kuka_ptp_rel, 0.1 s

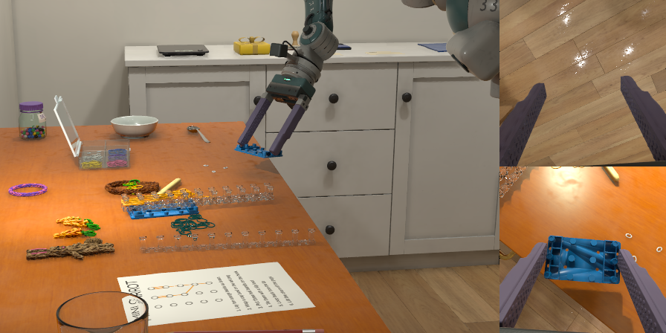R joints 63 111 -108 137 9 -35 -96, 263 -386 58, 64 -13 -76, -21 -98 0, 76. L joints 53 49 -51 80 67 -92 134, 392 300 40, 4 -4 -100, -92 -38 -2, 80. Torso joints 478. Camera 1454 477 396, -78 -58 -25, -60 80 0

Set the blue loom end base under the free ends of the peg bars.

R: PTP_REL {A1 0.21, A2 0.10, A3 -0.51, A4 -1.63, A5 -3.01, A6 4.40, A7 -0.76}
R: GRIP(66.0)
